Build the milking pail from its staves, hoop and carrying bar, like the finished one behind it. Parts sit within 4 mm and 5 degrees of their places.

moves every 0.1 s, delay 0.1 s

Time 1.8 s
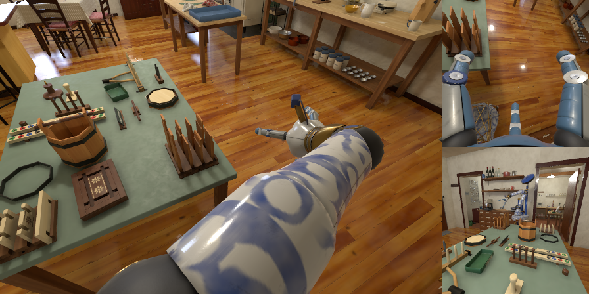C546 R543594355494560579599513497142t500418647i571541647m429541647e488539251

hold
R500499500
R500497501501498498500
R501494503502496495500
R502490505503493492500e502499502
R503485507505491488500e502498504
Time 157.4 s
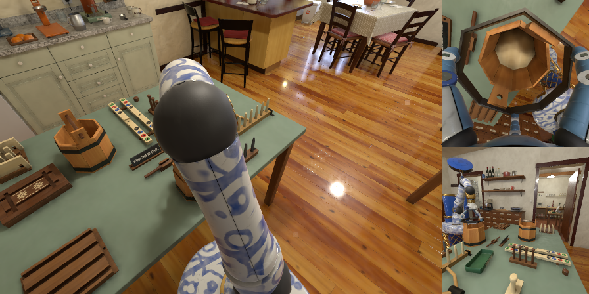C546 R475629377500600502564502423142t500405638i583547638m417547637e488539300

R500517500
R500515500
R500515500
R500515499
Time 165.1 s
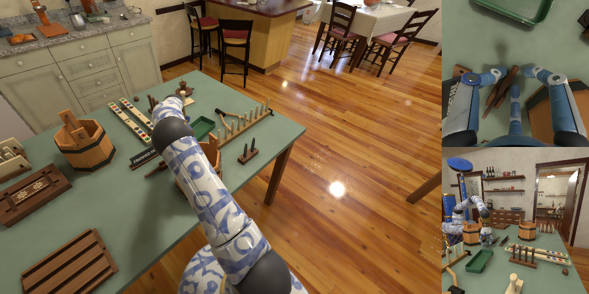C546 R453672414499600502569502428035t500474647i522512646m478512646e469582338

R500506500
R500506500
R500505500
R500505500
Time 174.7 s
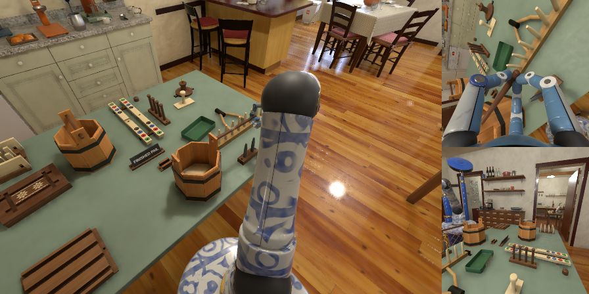C546 R531633422449564558542577452005t500485646i505507642m495507642e526549328

hold
R499499500
R497499499500499501500
R495498498
R495499497500499501500
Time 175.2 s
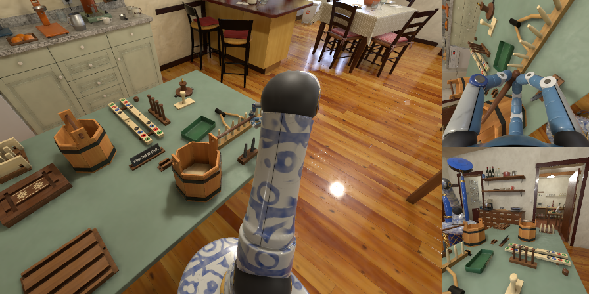C546 R530632422448563558542577452005t500485646i505507642m495507642e526549327

R495499496
R496500496
R496500496
R496500496
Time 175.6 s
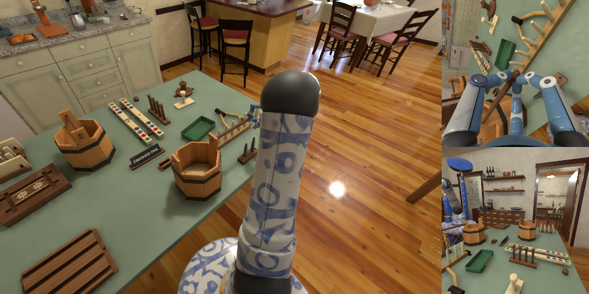C546 R528632420448563557542578453005t500485646i505507642m495507642e525548326

R496500496
R497500497
hold
hold
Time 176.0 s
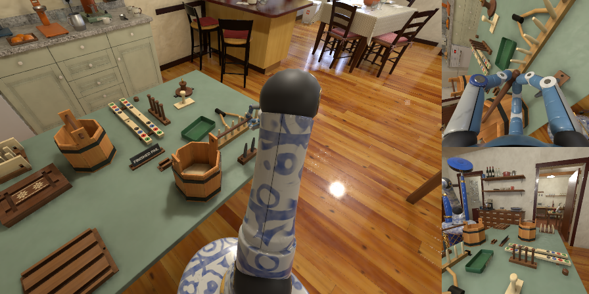C546 R527632419448563557542578453005t500485646i505507642m495507642e524547325

R494499496
R488499490
R481499484500500499500
R478500480
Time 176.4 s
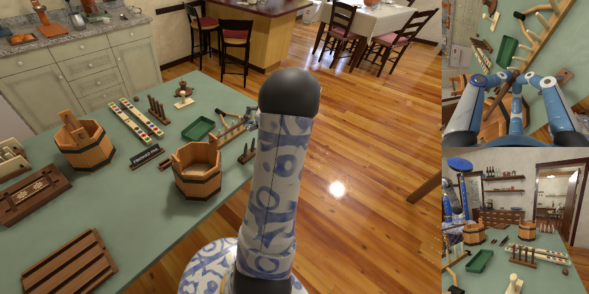C546 R522632416448563558542577453005t500485646i505507642m495507642e523545322

R475500478
R475500478
R475500478
R475500478
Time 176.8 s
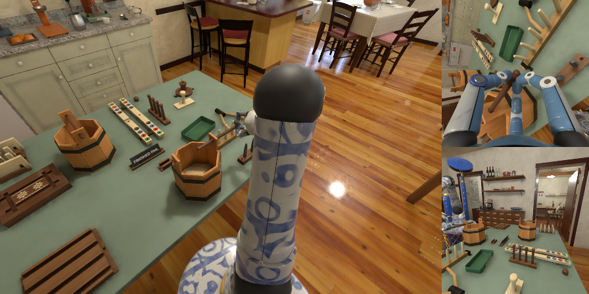C546 R512632406449563558542577453005t500485646i505507642m495507642e519540313

R475500479
R477500480
R481500483
R486500488
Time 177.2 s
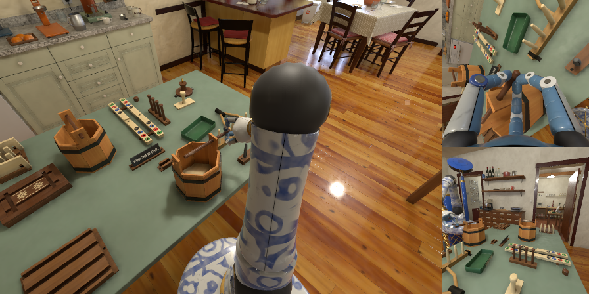C546 R502632398449563558542577453005t500485646i505507642m495507642e517536306

R493500494499499500500
hold
R500500500
hold
